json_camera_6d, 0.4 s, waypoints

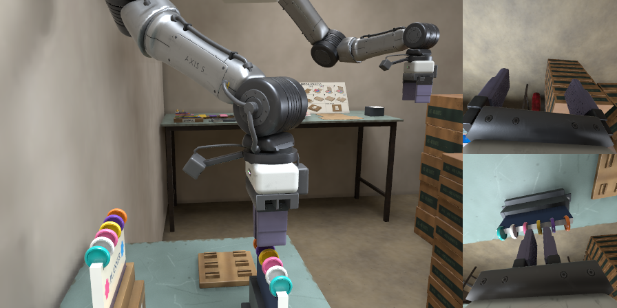R 52 108 542, 1 98 21, -10 -21 97, 14. L 538 -165 1163, 1 98 21, 8 -21 97, 94. Base. Camera 387, -1 -98 -21
{"right": {"position": [0.052, 0.108, 0.542], "rotation": [-0.995, 0.033, -0.099, -0.103, -0.208, 0.973], "gripper": 0.014}, "left": {"position": [0.538, -0.165, 1.163], "rotation": [-0.996, -0.011, 0.084, 0.085, -0.208, 0.974], "gripper": 0.094}, "base": [0.000, 0.000, 0.000]}

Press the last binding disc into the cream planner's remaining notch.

{"right": {"position": [0.052, 0.113, 0.542], "rotation": [-0.994, 0.032, -0.100, -0.105, -0.207, 0.973], "gripper": 0.014}, "left": {"position": [0.538, -0.165, 1.163], "rotation": [-0.996, -0.011, 0.084, 0.085, -0.208, 0.974], "gripper": 0.094}, "base": [0.000, 0.000, 0.000]}
